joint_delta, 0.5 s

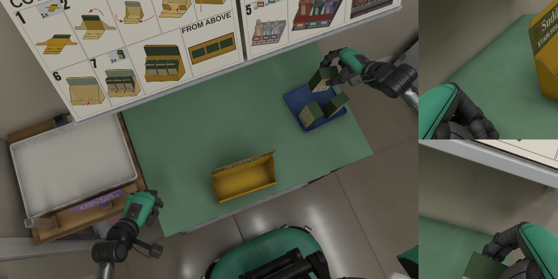R joints 44 58 -25 100 56 -67 44, 590 -318 209, 14 31 -94, 97 -25 6, 29, tips 15 22 125, 24 66 125, 6 67 125, -10 41 57, -22 41 52. L joints 54 84 -63 111 109 -37 -19, 460 260 120, -4 -30 -95, -83 55 -14, 0, tips 21 -44 80, 18 -47 124, 6 -44 74, -10 -40 66, -23 -39 60. Torso joints 270. Base. Camera 327 168 1134, 24 -11 -97, -42 -91 0

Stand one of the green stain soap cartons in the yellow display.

R519496509490801443100486t502515497i499492498m500494498r500500500l500501499 Lt500500500i499500500m500500500r500500500l500501501 B500500500
